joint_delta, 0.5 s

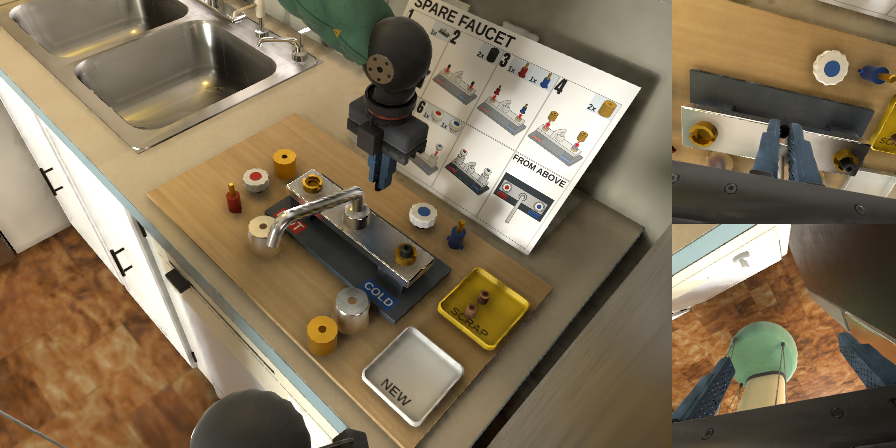R joints -8 27 -11 132 28 -115 29, 467 -276 981, 0 0 -100, 0 -100 0, 110. L joints 87 24 -111 87 -93 67 -103, 820 34 1042, 0 -1 -100, 22 -98 1, 10. Torso joints 944. Base. Camera 451 -398 1575, 37 54 -75, 85 -53 3

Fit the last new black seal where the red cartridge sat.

R499500500496499504498500 L511601474626458488532497 T503 B500500500
